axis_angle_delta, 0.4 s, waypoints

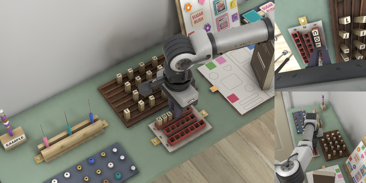R 706 50 790, 0 0 -100, 99 -16 0, 11. Camera 247 573 1769, 46 -40 -79, -67 -74 -2

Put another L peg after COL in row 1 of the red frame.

position: 0.0 0.0 -0.1; gripper: 2.6
